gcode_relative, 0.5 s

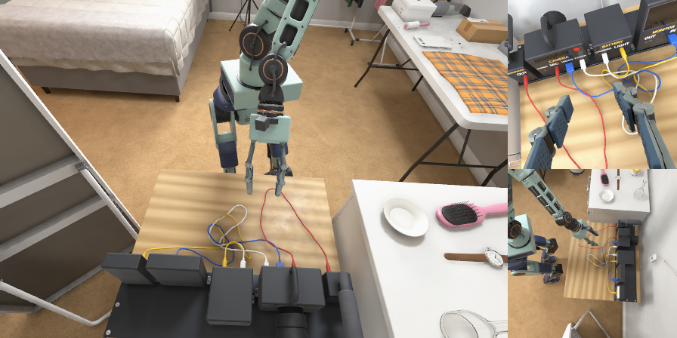R 496 -139 212, 58 -22 -79, -35 -94 0, 60. Camera 807 -303 735, -57 24 -79, 32 95 6

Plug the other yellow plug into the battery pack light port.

M2
